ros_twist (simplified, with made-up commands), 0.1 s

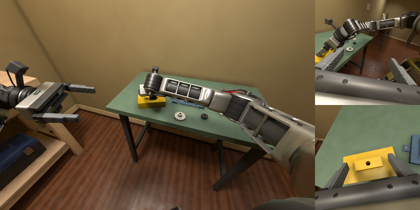R 615 -135 74, 70 -12 -70, -16 -99 0, 95. L 429 110 215, -21 -97 -15, -97 22 -5, 110. Camera 121 -24 424, 73 -21 -65, -28 -96 0

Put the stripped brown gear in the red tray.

right_twist: {linear: {x: -0.004, y: -0.001, z: 0.001}, angular: {x: 0.00, y: 0.00, z: 0.00}}
right_gripper: {position: 0.095}
left_twist: {linear: {x: 0.000, y: 0.000, z: 0.000}, angular: {x: 0.00, y: 0.00, z: 0.00}}
left_gripper: {position: 0.110}
